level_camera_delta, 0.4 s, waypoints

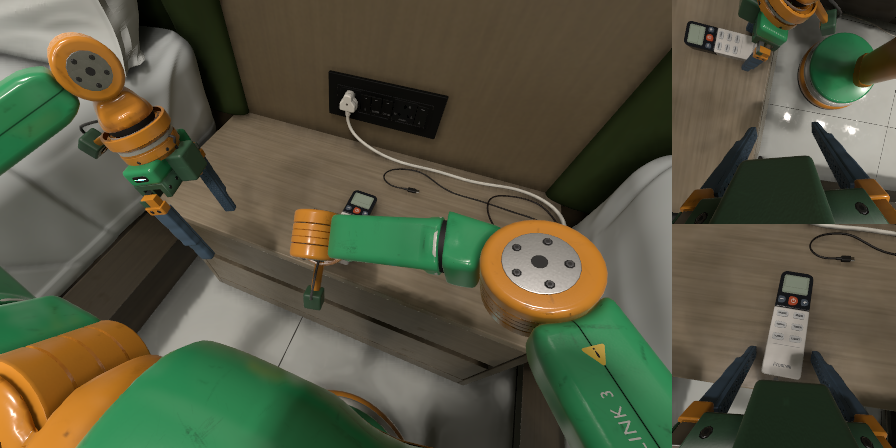R 8 473 286, 13 87 47, 95 3 -32, 80. L -176 359 249, 23 97 -11, -12 -8 -99, 80. Camera 493, 0 82 58, 100 0 0

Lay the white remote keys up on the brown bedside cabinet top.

R500501500500500500460 L500500500
